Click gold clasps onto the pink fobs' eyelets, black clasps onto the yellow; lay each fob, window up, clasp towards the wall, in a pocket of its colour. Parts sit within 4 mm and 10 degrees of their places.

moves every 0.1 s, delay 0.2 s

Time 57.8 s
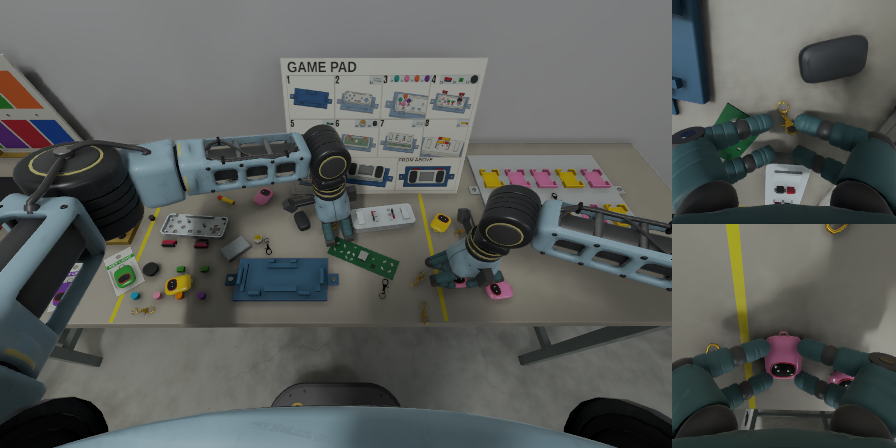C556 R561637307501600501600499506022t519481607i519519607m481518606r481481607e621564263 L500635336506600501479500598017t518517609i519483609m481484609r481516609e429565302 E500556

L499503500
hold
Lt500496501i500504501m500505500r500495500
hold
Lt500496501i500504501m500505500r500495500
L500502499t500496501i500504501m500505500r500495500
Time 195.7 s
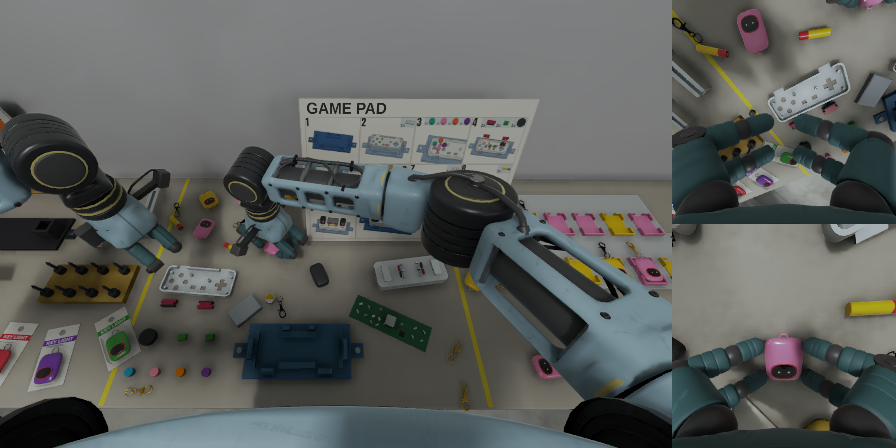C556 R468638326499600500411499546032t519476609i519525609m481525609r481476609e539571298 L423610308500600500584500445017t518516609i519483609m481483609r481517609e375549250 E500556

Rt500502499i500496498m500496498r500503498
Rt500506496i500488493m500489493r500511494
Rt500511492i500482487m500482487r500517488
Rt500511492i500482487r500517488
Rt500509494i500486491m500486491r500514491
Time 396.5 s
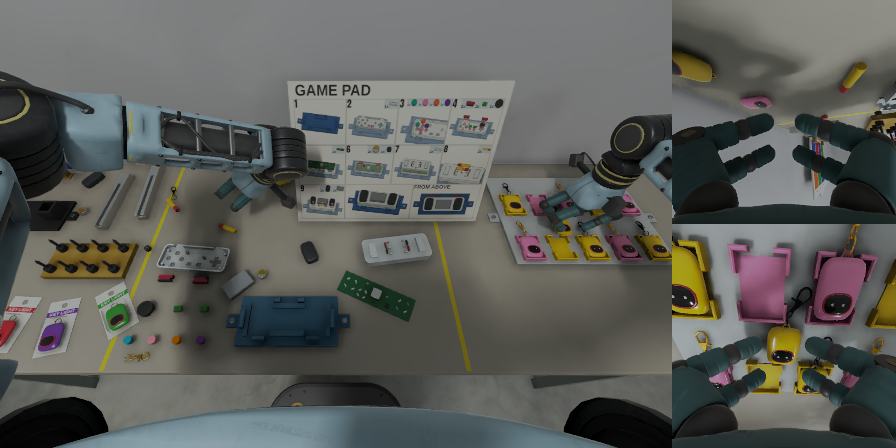C557 R623630335502600494600498505037t519473611i519526611m481526611r481474611e619570262 L448620354440572534451500413017t519517609i519483609m481484610r481516609e422544301 E500556

hold
R499499500501501500500
hold
hold
hold
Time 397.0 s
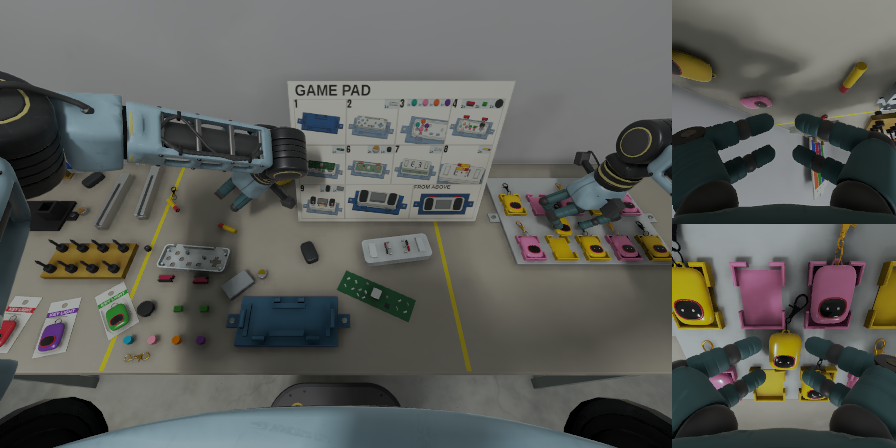C557 R623630336500600500600500500037t519473611i519526611m481526611r481474611e621568260 L448620354440572534451500413017t519517609i519483609m481484610r481516609e422544301 E500556

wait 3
R499500498
R499502498
R499505498
R500506498
R499507499
R499507499
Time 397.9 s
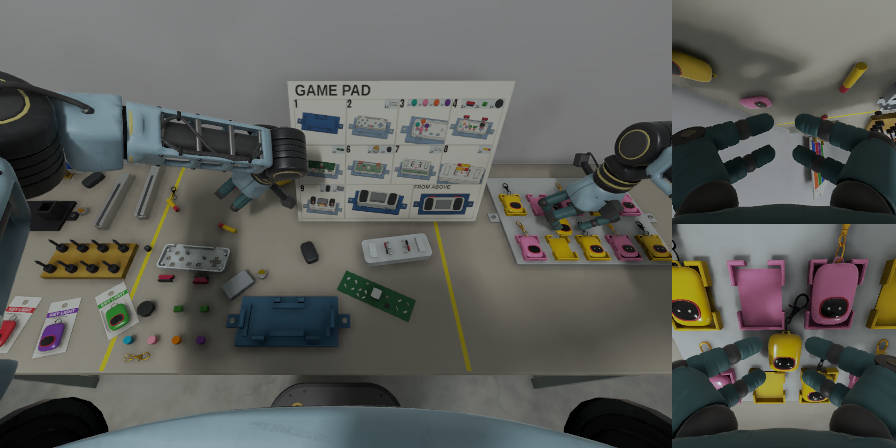C557 R623632336500600500600500500037t519473611i519526611m481526611r481474611e621568260 L448620354440572534451500413017t519517609i519483609m481484610r481516609e422544301 E500556

R499507499
R499506499
R499505499
hold
Rt499500500
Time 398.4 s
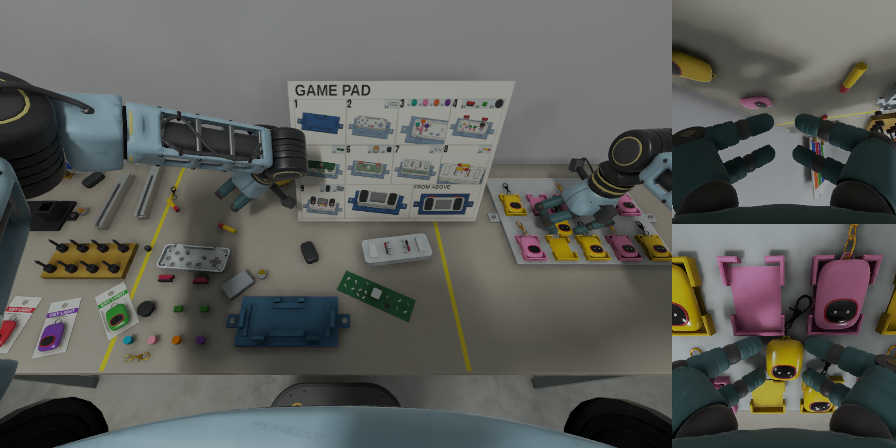C557 R623635336500600500600500500037t519473611i519526611m481526611r481474611e620569260 L448620354440572534451500413017t519517609i519483609m481484610r481516609e422544301 E500556

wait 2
R500502499
R500504499t500504499i500497499m500497499r500504499
R500505499
Ri500496499m500496499
Rt500506499i500496499m500496499
Rt500505500i500501500m500501500r500501500
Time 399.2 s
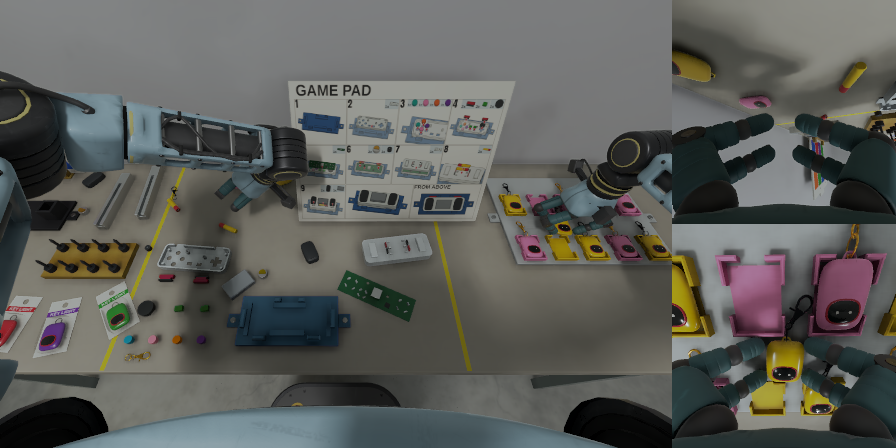C556 R623635336500600500600500500032t518476610i519525610m481524610r481476610e621570260 L448620354440572534451500413017t519517609i519483609m481484610r481516609e422544302 E500556

Rt500500499i500499500m500499500
Rt500503497i500491496m500491496r500509496
Rt500508494i500484490m500484490r500515491
Rt500512492i500480487m500480487r500519487
Ri500483488m500482488
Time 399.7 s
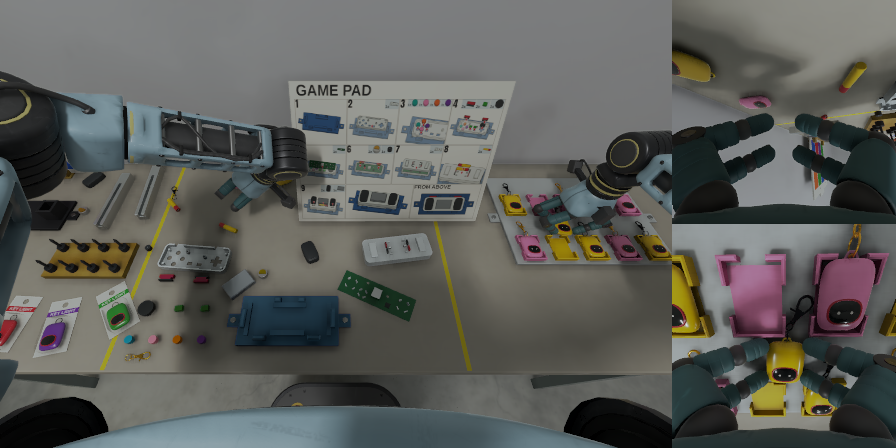C556 R623636336500600500600500500026t518480608i519522608m481522608r481478608e620570260 L448620354440572534451500413017t519517609i519483609m481484610r481516609e422544302 E500556

Rt500508495i500486492m500485491r500516491
Rt500505497i500491495m500490495r500511494
Rt500505497m500490495r500511494
Rt500506496i500490494m500489494
Rr500512493
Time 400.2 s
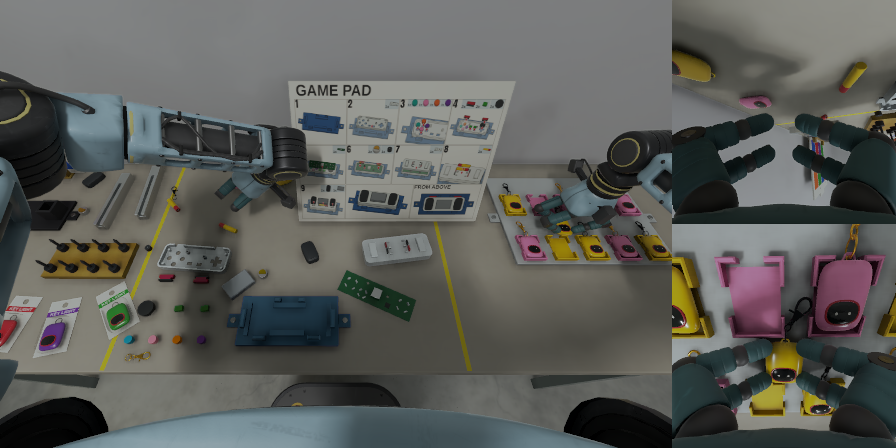C556 R623635337500600500600500500019t519483607i519518606m481519606r481480607e620570261 L448620354440572534451500413017t519517609i519483609m481484610r481516609e422544302 E500556

Ri500489493m500488493r500513493
hold
Rt500507495i500488492m500487492r500514492
hold
Rt500508494i500487491m500486491r500515490
hold
Ri500486490m500485490r500516490
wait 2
R499503499
R499501499
R499498499
R499494500
R499491499
R499488499
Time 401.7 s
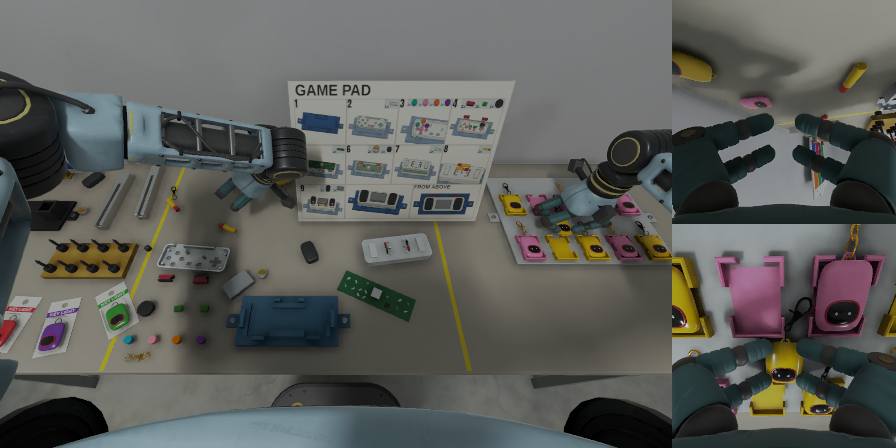C557 R623635336500600500600500500019t519483607i519518606m481519607r481480607e620570260 L448620354440572534451500413017t519517609i519483609m481484610r481516609e422544301 E500556

R499487499t500506496i500490494m500489493r500512493
R499488499t500505497i500491495m500490495r500511494
R499490499
R499493499m500490494
hold
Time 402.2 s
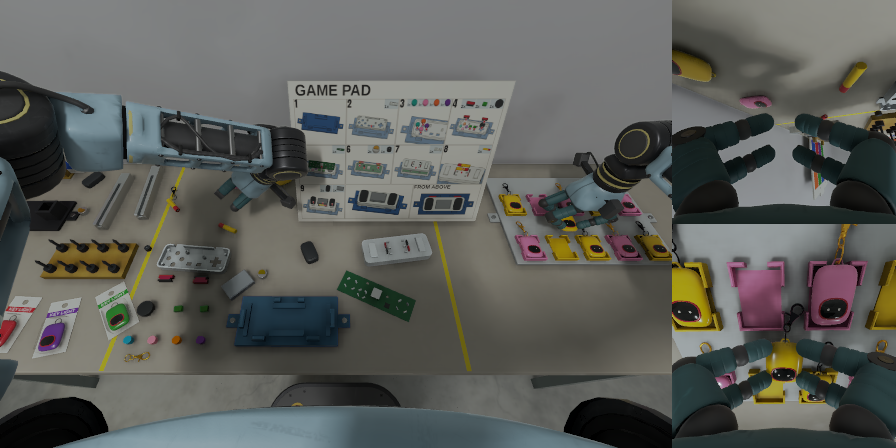C557 R623630336500600500600500500019t519483607i519518607m481519607r481480607e621568260 L448620354440572534451500413017t519517609i519483609m481484610r481516609e422544301 E500556

hold
hold
hold
hold
hold
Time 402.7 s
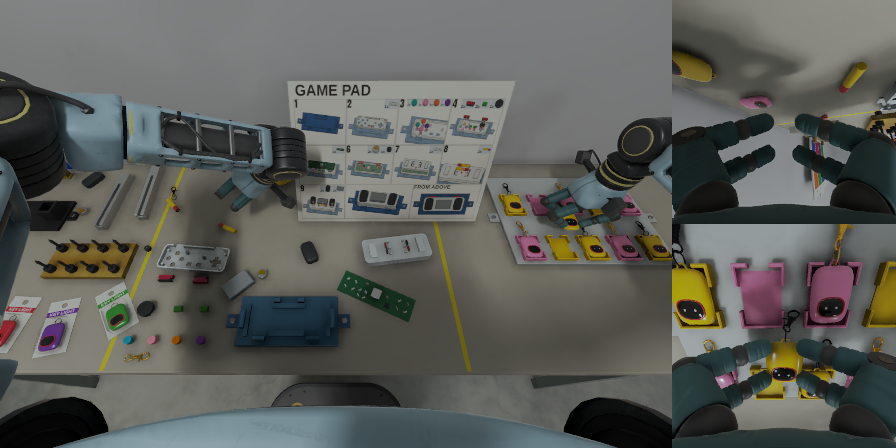C557 R623630336500600500600500500020t519482607i519518607m481519607r481480608e621568260 L448620354440572534451500413017t519517609i519483609m481484610r481516609e422544301 E500556

hold
hold
R499499498
R499499497
R499499493
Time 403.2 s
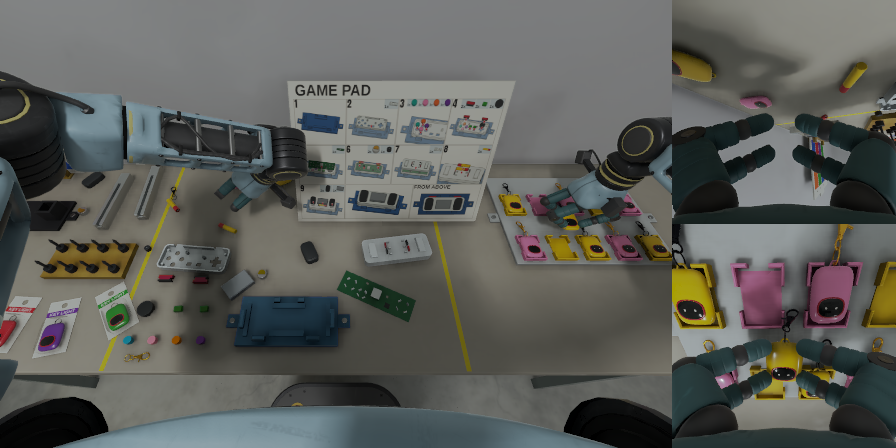C557 R623630336500600500600500500020t518482608i519518607m481519607r481480608e621568260 L448620354440572534451500413017t519517609i519483609m481484610r481516609e422544301 E500556

R499499490
R498499486
R496499485500499500500
R493498484
R491499484500498500500
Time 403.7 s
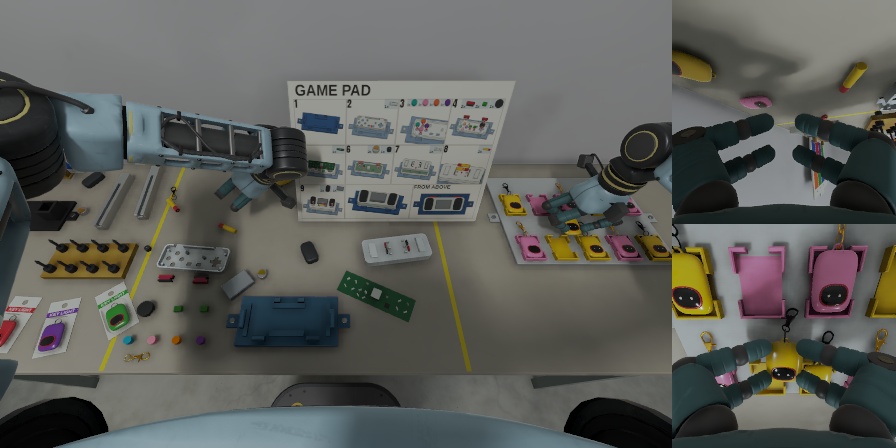C557 R623630333501600500600499500020t518482608i519518607m481519607r481480608e622567257 L448620354440572534451500413017t519517609i519483609m481484610r481516609e422544301 E500556

R489499484500498500500
R488500484499497501500
R490501484
R493503486
R496503489500499500500
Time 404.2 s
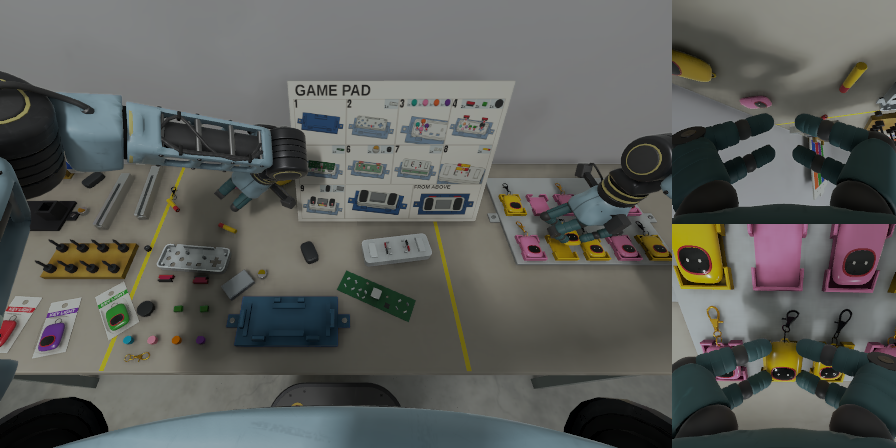C557 R619630326500600500600500503020t518482608i519518607m481519607r481480608e625562251 L448620354440572534451500413017t519517609i519483609m481484610r481516609e422544301 E500556

R498504493
R499504496
R499505498
R499505499
R499505499
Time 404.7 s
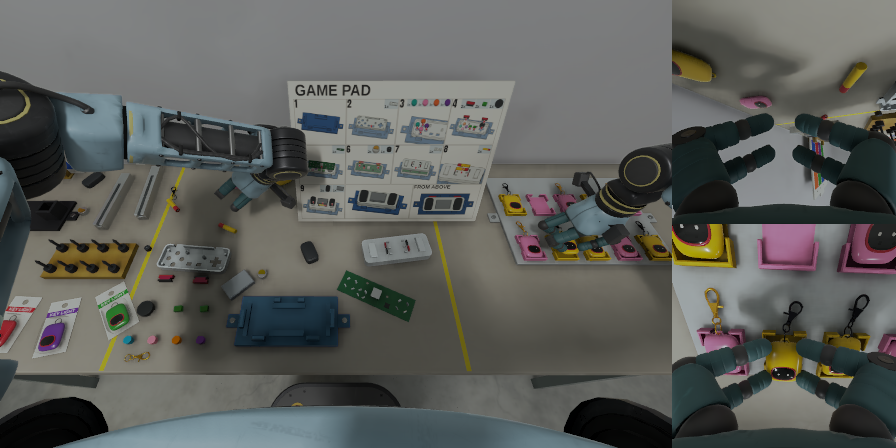C557 R618632323500600500600500504020t518482608i519518607m481519607r481480608e626561249 L448620354440572534451500413017t519517609i519483609m481484610r481516609e422544301 E500556

hold
R499502499
R499501499
hold
hold
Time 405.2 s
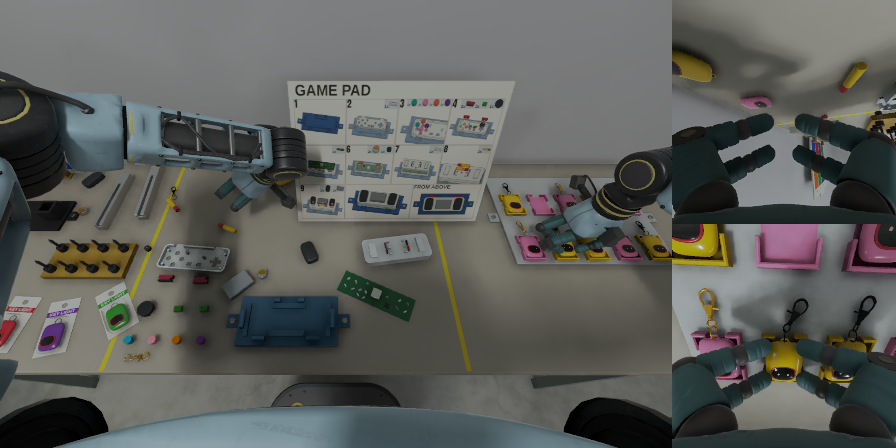C557 R618634324500600500600500504020t518482608i519518607m481519607r481480608e625562249 L448620354440572534451500413017t519517609i519483609m481484610r481516609e422544301 E500556

hold
hold
hold
hold
hold
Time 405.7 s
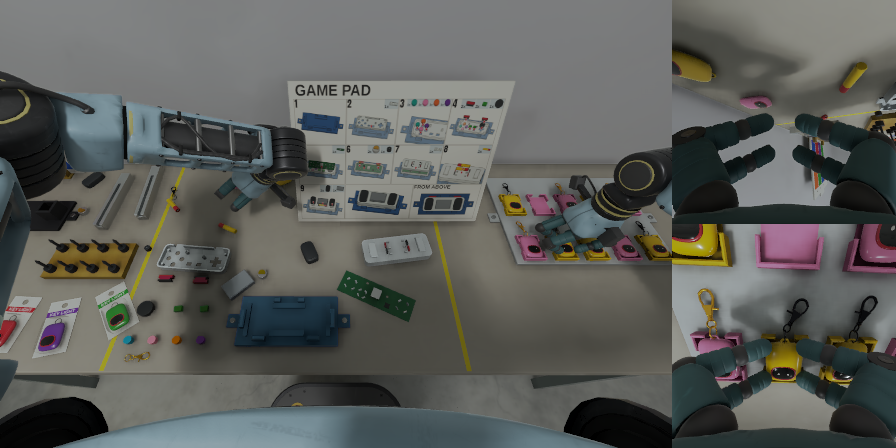C557 R618634324500600500600500504020t518482608i519518607m481519607r481480608e625562249 L448620354440572534451500413017t519517609i519483609m481484610r481516609e422544301 E500556

Rt500506496r500512492
hold
hold
hold
hold
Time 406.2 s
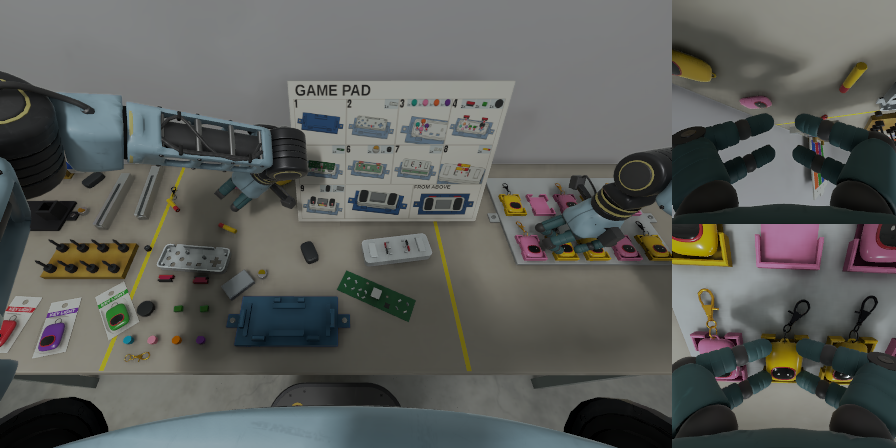C557 R618634324500600500600500504020t518482607i519518607m481519607r481480608e625562249 L448620354440572534451500413017t519517609i519483609m481484610r481516609e422544301 E500556

hold
hold
hold
hold
hold
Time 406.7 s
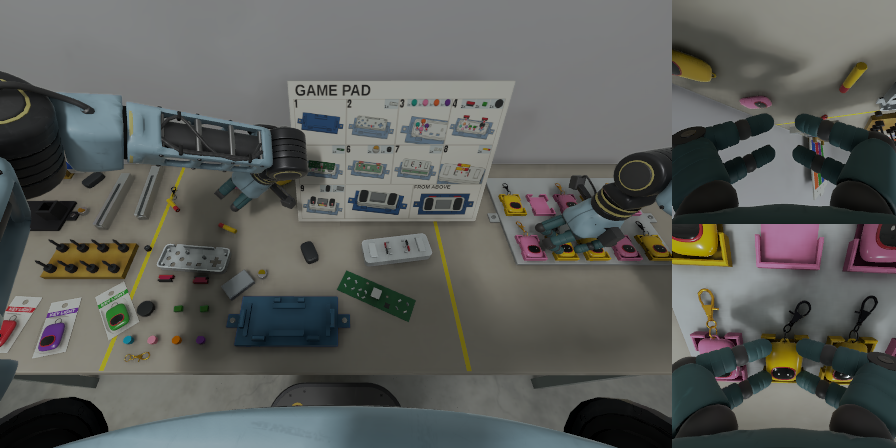C557 R618634324500600500600500504020t518482607i519518607m481520608r481480608e625562249 L448620354440572534451500413017t519517609i519483609m481484610r481516609e422544301 E500556

hold
hold
hold
hold
Rt500505497i500493496m500491495r500510493 L499497499
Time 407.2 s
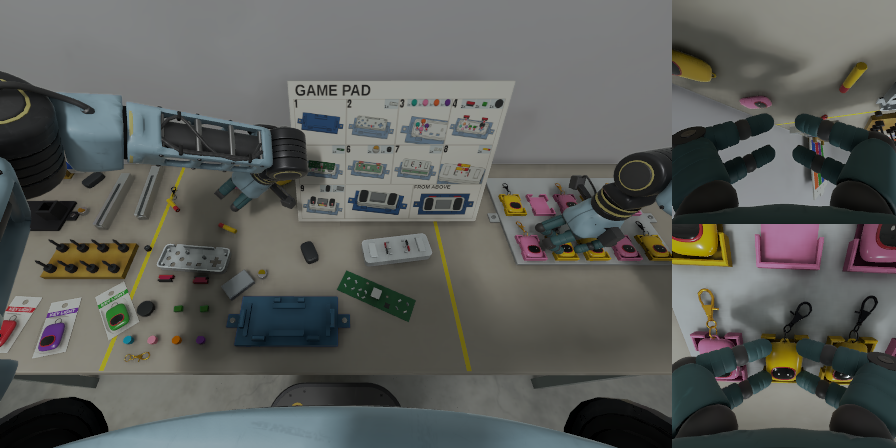C557 R618634324500600500600500504020t518482607i519518607m481520608r481480608e625562249 L448620354440572534451500413017t519517609i519483609m481484610r481516609e422544301 E500556

R499498499t500502499i500497499m500497498r500504498 L499492498500500499500
Rt500499500i500501500m500501500r500499500 L497483493498500497500
R499497499t500497500i500503500m500503500r500497500 L494476485496500493500
R499496499t500495500i500504500m500504501r500496501 L489474473492500486500
R499493499t500493503i500507503m500506503r500494503 L485478460488500479500
R499483499t500494503i500506504m500505503 L482485451485500474500
